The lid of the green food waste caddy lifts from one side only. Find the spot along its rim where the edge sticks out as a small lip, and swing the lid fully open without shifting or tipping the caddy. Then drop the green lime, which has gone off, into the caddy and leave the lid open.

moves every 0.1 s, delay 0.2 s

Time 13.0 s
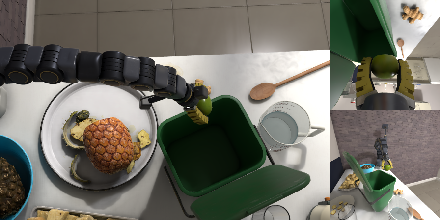C574 R520723310549587500502499600049e448670315

R502528470500499498500
R501532485
R500525495
R500515500
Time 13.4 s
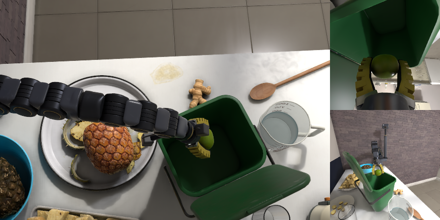C574 R521732296550587500500500600049e448677305

R500505500
hold
hold
R500500500500500500515
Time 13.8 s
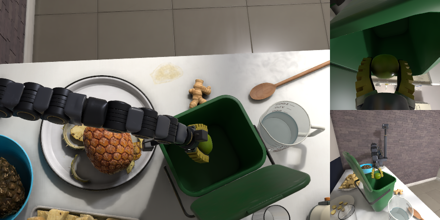C574 R521737296550587500500500600049e449681304

hold
hold
hold
R500498501
R500488501
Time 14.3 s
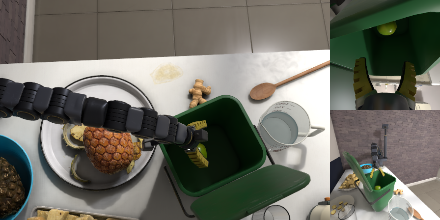C574 R521737296550587500500500600067e449681304

R500476500
R496466500
R489461500
R480463500
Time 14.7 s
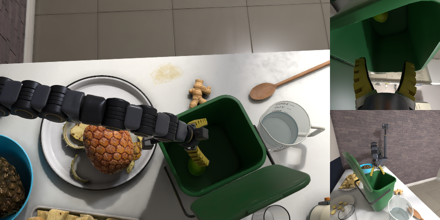C574 R521730296550586500500500600067e448676305

R473470501
R473476501500499500500
R479483500
R488492500
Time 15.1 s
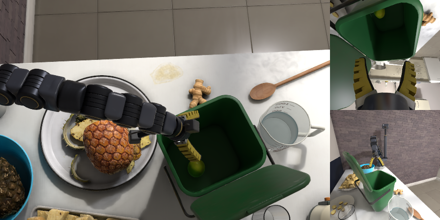C574 R513717296550586500500500600067e441664308

hold
hold
hold
hold
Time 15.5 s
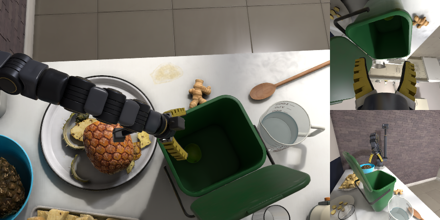C574 R507712296550586500499500600067e436657311

hold
hold
hold
hold
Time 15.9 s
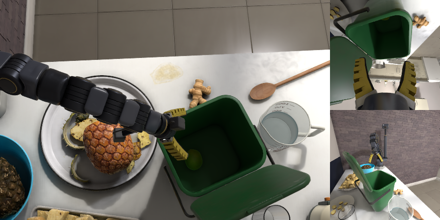C574 R507712296550586500499500600067e436657311

hold
hold
hold
hold
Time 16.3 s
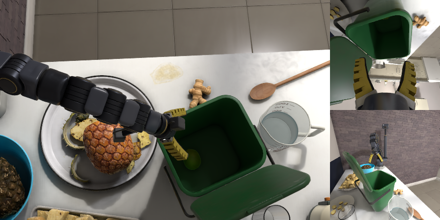C574 R507712296550586500499500600067e436657311

hold
hold
hold
hold
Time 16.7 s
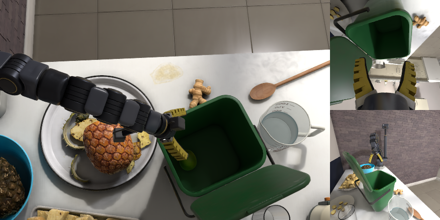C574 R507712296550586500499500600067e436657311

hold
hold
hold
hold
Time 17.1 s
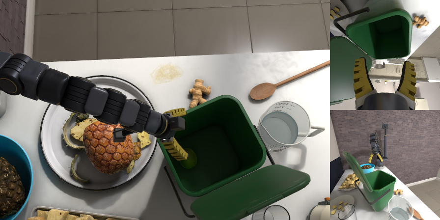C574 R507712296550586500499500600067e436657311

hold
hold
hold
hold
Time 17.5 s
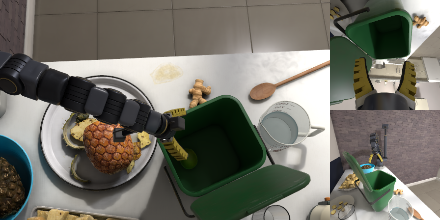C574 R507712296550586500499500600067e436657311

hold
hold
hold
hold
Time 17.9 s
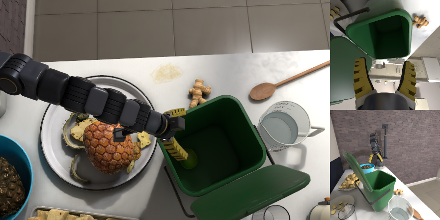C574 R507712296550586500499500600067e436657311

hold
hold
hold
hold
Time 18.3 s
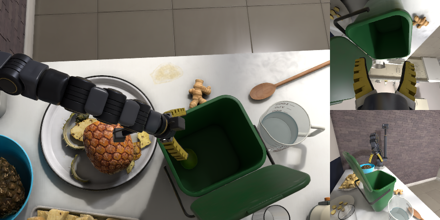C574 R507712296550586500499500600067e436657311

done
